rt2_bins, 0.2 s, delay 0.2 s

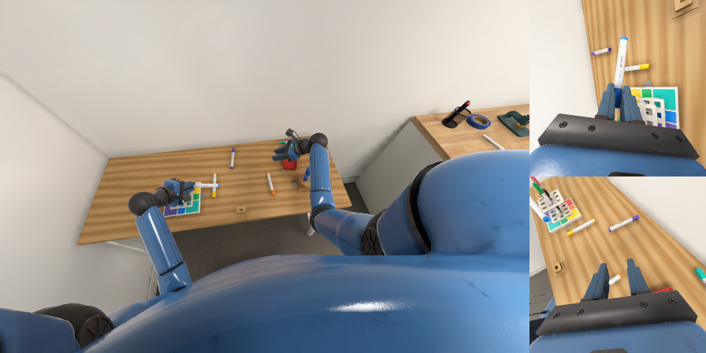R 602 -219 177, 39 65 -65, 86 -52 -1, 34. L 525 194 198, 56 -43 -71, -61 37 -70, 15. Base. Camera 96 -18 872, 50 -14 -86, -27 -96 0

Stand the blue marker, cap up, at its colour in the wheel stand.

0 134 83 126 126 130 72 163 129 142 134 177 109 97 255 128 128 128
